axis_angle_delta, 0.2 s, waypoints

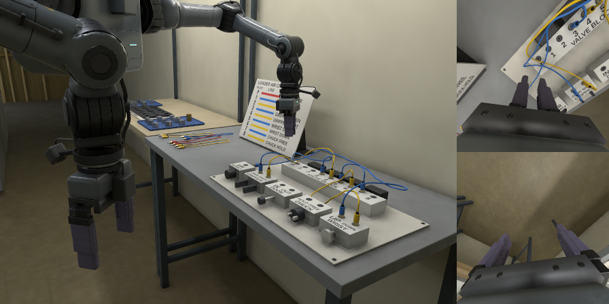R 261 -383 157, 0 0 -100, 0 100 0, 94. L 493 404 157, 7 -1 -100, -20 -98 0, 22. Base. Camera 549 -805 456, -21 93 -30, 97 23 1

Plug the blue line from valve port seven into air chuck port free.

right position: 0.0 0.0 0.0
left position: -3.5 1.3 -2.1; rotation: 0.26 0.85 -0.47 9.7
base: 0.0 0.0 0.0
